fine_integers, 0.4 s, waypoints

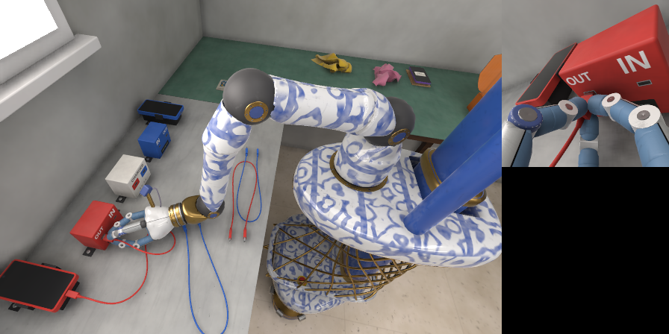R 657 298 848, 87 48 -14, 9 -44 -90, 4, tips 0 -6 145, 9 6 147, -9 10 147. Base. Camera 297 497 1447, 9 -64 -76, -98 -19 5
65707,29796,84789,-17576,5689,-10920,436,0,-647,14491,862,619,14678,-916,986,14657,0,0,0

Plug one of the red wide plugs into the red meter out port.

66132,30075,84774,-17467,6488,-11503,0,0,692,13752,149,11,14264,447,-387,13586,-5,-12,-1
